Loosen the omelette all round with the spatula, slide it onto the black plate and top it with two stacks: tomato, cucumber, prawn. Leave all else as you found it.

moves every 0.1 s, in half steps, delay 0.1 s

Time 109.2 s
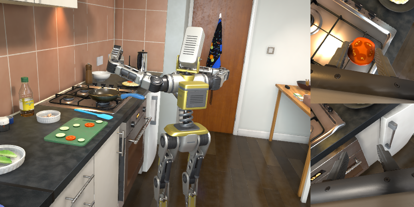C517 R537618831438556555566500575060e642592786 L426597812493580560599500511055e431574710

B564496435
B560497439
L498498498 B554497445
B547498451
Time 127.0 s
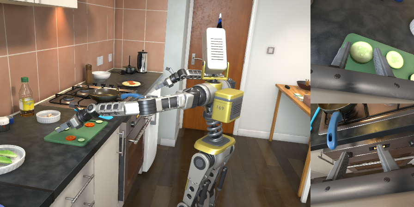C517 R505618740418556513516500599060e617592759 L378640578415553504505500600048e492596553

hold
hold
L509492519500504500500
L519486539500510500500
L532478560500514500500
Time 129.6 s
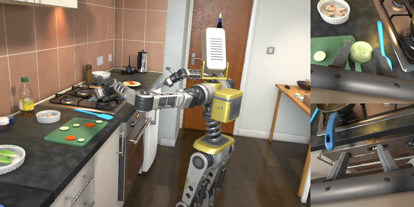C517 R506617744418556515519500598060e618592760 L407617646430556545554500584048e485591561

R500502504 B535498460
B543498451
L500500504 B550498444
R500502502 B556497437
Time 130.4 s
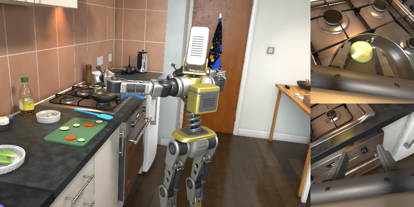C517 R522618805429556543553500585060e634592779 L395618749451556567581500559048e437591641

L502500500500502500500 B569495421
B568495422
B566495424
B562495428
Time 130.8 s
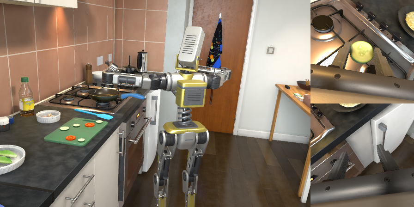C517 R545618840442556559571500570060e647592788 L408618815469556577593500537048e423591701

B558496434
B552497440
B546498448
L500498496 B538498456
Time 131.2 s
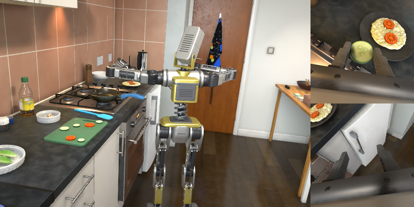C517 R568618863453556569583500556060e659592793 L429618864484556581598500520048e423591748

R498500498 B530499465
L498496496 B522500475
R498498498 B513500485
R496498498 L494500496500498500500
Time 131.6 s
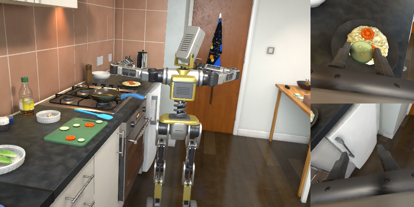C517 R579618871459556572587500549060e664592795 L440618883490556582599500512048e425591769

hold
L500498496
hold
hold
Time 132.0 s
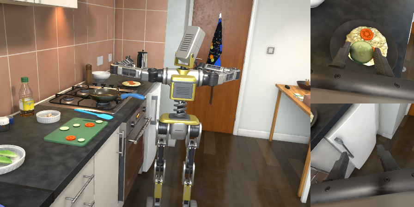C517 R579618871459556572587500549060e664592795 L440618883490556582599500512048e425591768

hold
hold
L501510518
L501522542502498500500
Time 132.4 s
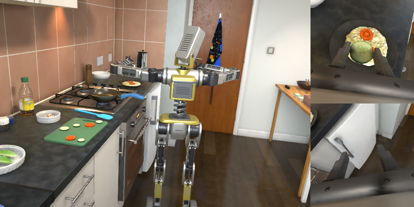C517 R579618871459556572587500549060e664592795 L440618884490556582599500512048e426591770

L504534566502496500500
L504542582502496500500
L506548595502496500500
L505552597504494500500
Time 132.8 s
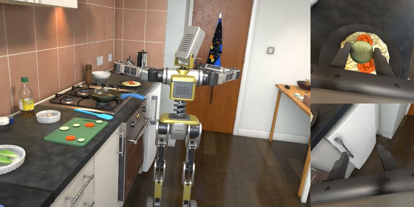C517 R579618871459556572587500549060e664592795 L441627901487555583599500515048e432590786

L504554586e555510582
L503554570502496500500
L501546546
L500540524502498500500
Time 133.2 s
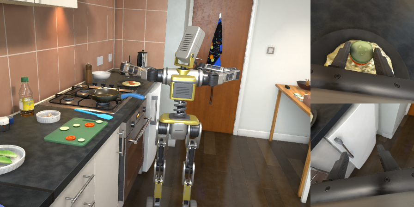C517 R579618871459556572587500549060e664592795 L442639917485554583598500518048e443594801

L499528510
L500516504502500500513
L500508500
L500502500
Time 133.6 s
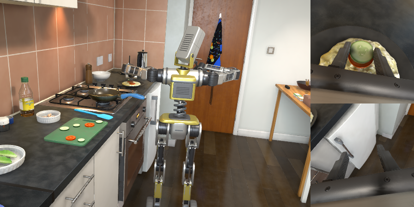C517 R579618871459556572587500549060e664592795 L442643918485553584598500518061e444596802

hold
L500498500
L500486500
L500472496
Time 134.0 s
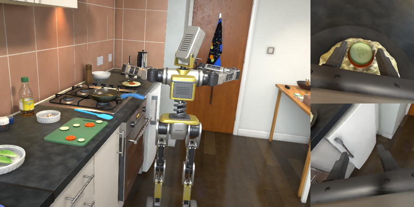C517 R579618871459556572587500549060e664592795 L442642918485553584598500518061e444596802

L499458484
L498446470498502500500
L498436448
L499430430498502500500
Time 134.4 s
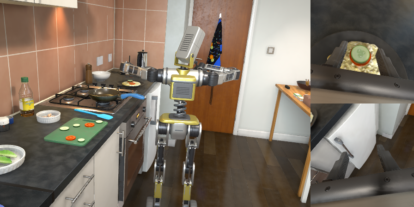C517 R579618871459556572587500549060e664592795 L442631911486553583599500517061e438591795

L496428416498504500500e451476423
L496430410496506500500
L498436412496506500500
L497442420
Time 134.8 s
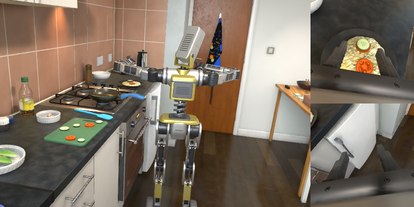C517 R579618871459556572587500549060e664592795 L441615892488555583599500514061e428588777

L498454436498502500500
L499466456498502500500
L499484478
L498494494
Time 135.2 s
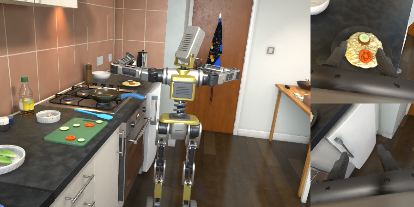C517 R579618871459556572587500549060e664592795 L441608882489555583599500513061e425590769

L500500500
hold
hold
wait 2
L498500498
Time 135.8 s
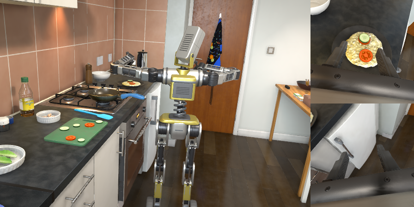C517 R579618871459556572587500549060e664592795 L441608882489556582599500513061e425590769

hold
hold
hold
B498500502
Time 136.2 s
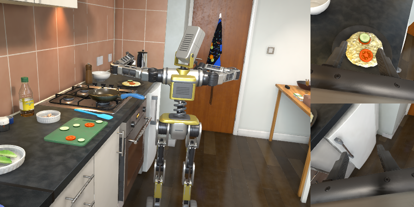C517 R579618871459556572587500549060e664592795 L441608882489556582599500513061e425590769

B491500509
B482500519
B473499530
L496498496 B464499540
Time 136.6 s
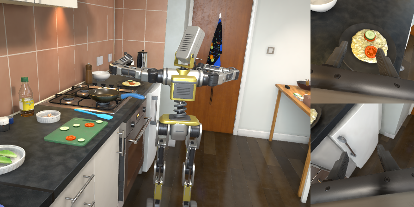C517 R572618865455556570585500553060e660592794 L433608869485556582598500518061e424590755

R498498498 L498500496 B456498548
B449497555
R498498498 B444497562
L500498498 B439496567
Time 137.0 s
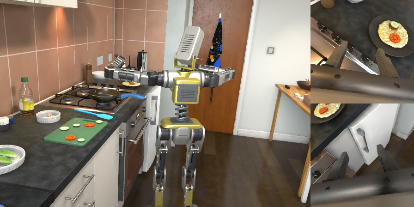C517 R550618845445556562575500567060e649592789 L413608826472556578594500534061e423590712

B435496571
L500498498 B432495574
B432495576
B432495576
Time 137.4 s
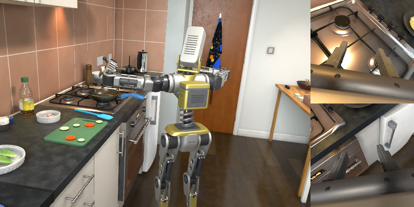C517 R528618813432556548558500581060e637592780 L398608763455556570584500554061e433590654

R500500500 B433496574
B435496571
B440496566
B445496561
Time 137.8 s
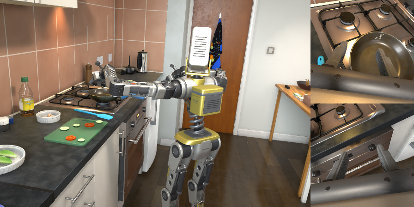C517 R513617777424556532539500592060e626592769 L397608700441555559571500571061e455590602

R502502504 B451497554
B458498547
B466499538
R500502504 L500502504 B474500529
